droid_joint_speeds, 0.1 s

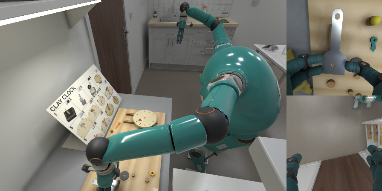R joints 7 107 47 96 -70 114 112, 387 -471 263, 0 0 -100, 0 100 0, 126, tips 0 -75 146, 12 74 147, -12 74 147. L joints 76 107 -72 68 -66 75 -100, 411 677 51, 0 0 -100, 19 -98 0, 37, tips 0 27 129, 12 -27 130, -12 -27 130. Torso joints 384. Base. Camera 208 841 645, 30 -73 -61, -93 -36 -3

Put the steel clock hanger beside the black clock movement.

[0.00, 0.01, -0.01, -0.01, 0.01, -0.01, 0.00, 0.00, 0.000, 0.000, 0.000, 0.000, 0.000, 0.000, 0.000, 0.000, 0.000, -0.08, 0.49, 0.08, 1.14, -0.01, -0.24, 0.66, 0.83, 0.000, -0.011, 0.000, 0.000, 0.010, 0.000, 0.000, 0.000, 0.000, 0.000, 0.000, 0.000, 0.00]
